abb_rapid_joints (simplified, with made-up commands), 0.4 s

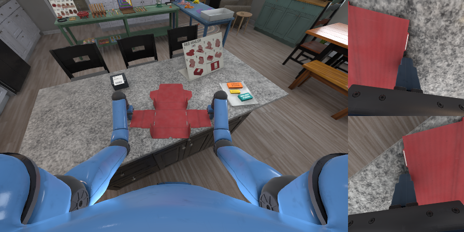R joints 7 29 74 -1 -104 -8, 604 -283 1024, 0 -1 -100, -1 100 -1, 0. L joints 13 30 73 0 -103 -13, 598 336 1023, 0 0 -100, -1 100 0, 0. Torso joints 843. Base. Head 0 55. Camera 103 0 1758, 57 0 -82, 0 -100 0
T_ROB_R: MoveAbsJ [7.2,29.4,74.2,-0.5,-103.6,-7.7], v10, fine, tool0;
T_ROB_R: g_MoveTo 0.0;
T_ROB_L: MoveAbsJ [13.0,29.9,73.2,-0.2,-103.0,-12.6], v10, fine, tool0;
T_ROB_L: g_MoveTo 0.0;
Set_torso [842.8];
Set_base [0.0,0.0,0.0];
Set_head [0.1,55.1];

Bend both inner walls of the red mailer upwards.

T_ROB_R: MoveAbsJ [6.3,30.2,78.0,-0.1,-108.3,-6.8], v80, fine, tool0;
T_ROB_R: g_MoveTo 0.4;
T_ROB_L: MoveAbsJ [12.0,30.5,77.5,0.3,-108.0,-11.5], v80, fine, tool0;
Set_base [0.0,0.1,0.0];
